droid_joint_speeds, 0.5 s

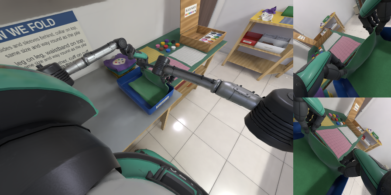R joints 82 -10 -94 69 37 -77 84, 519 192 104, 7 0 -100, 100 5 7, 0, tips 16 41 125, 23 52 126, 5 49 125, -13 47 122, -27 48 110. L joints 45 63 -39 82 89 -53 -30, 569 369 103, 5 -4 -100, -83 55 -7, 0, tips 18 -40 124, 21 -53 126, 5 -48 126, -12 -47 122, -28 -49 109. Torso joints 262. Base. Head 32 49. Camera 111 41 527, 48 35 -81, 52 -85 -5

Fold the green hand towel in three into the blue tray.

[-0.23, -0.01, 0.03, 0.10, -0.38, -0.10, 0.10, 1.00, 0.000, 0.000, 0.000, 0.000, 0.000, 0.000, 0.000, 0.000, 0.000, 0.000, 0.000, 0.000, 0.000, 0.000, 0.000, -0.29, 0.14, 0.08, 0.11, 0.22, 0.28, -0.16, 1.00, 0.000, 0.000, 0.000, 0.000, 0.000, 0.000, 0.000, 0.000, 0.000, 0.000, 0.000, 0.000, 0.000, 0.000, 0.000, 0.001, 0.000, 0.000, 0.000, 0.00, 0.00]
